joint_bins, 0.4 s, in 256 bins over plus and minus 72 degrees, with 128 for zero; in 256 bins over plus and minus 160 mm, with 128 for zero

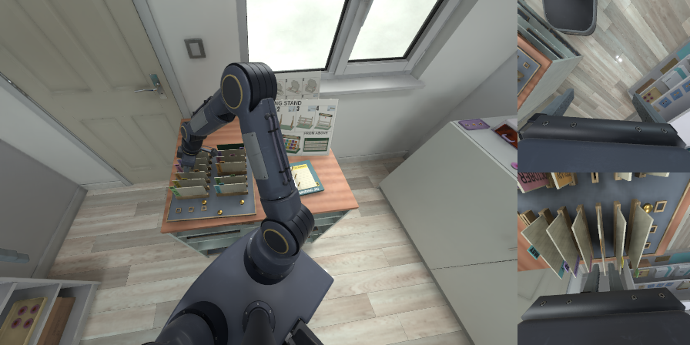R joints -3 38 -6 97 6 29 -57, 553 -150 143, 27 32 -91, -75 66 1, 16. L joints 3 19 -9 82 -17 75 -8, 471 358 300, 0 0 -100, 0 100 0, 110. Torso joints 575. Base. Head -46 56. Camera 23 -50 757, 39 -40 -83, -72 -69 0

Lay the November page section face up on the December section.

127 129 127 128 130 128 126 36 128 128 128 128 128 128 128 255 128 128 128 128 128 128
